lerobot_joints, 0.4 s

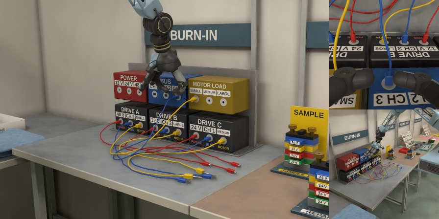R joints 15 56 14 86 -4 22 -105, 895 -42 1068, 30 13 -94, -17 98 8, 23, tips 0 -25 158, 30 123 159, 0 22 160, -30 121 161. Torso joints 772. Camera -127 -1266 1330, 62 76 -20, 77 -63 -3
{"j1.pos": 15.5, "j2.pos": 56.1, "j3.pos": 14.3, "j4.pos": 86.3, "j5.pos": -3.8, "j6.pos": 22.2, "j7.pos": -104.9, "grip.pos": 15, "thumb_x.pos": 0.0, "thumb_y.pos": -24.7, "thumb_z.pos": 157.8, "index_x.pos": 30.3, "index_y.pos": 123.0, "index_z.pos": 158.6, "middle_x.pos": 0.0, "middle_y.pos": 21.9, "middle_z.pos": 160.0, "ring_x.pos": -30.3, "ring_y.pos": 120.8, "ring_z.pos": 160.6, "t1.pos": 772.4}

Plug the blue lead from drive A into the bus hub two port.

{"j1.pos": 17.3, "j2.pos": 49.9, "j3.pos": 9.2, "j4.pos": 97.3, "j5.pos": 0.4, "j6.pos": 14.1, "j7.pos": -95.4, "grip.pos": 15, "thumb_x.pos": 0.0, "thumb_y.pos": -23.6, "thumb_z.pos": 157.8, "index_x.pos": 30.3, "index_y.pos": 125.4, "index_z.pos": 156.8, "middle_x.pos": 0.0, "middle_y.pos": 22.7, "middle_z.pos": 160.1, "ring_x.pos": -30.3, "ring_y.pos": 125.1, "ring_z.pos": 157.1, "t1.pos": 772.3}
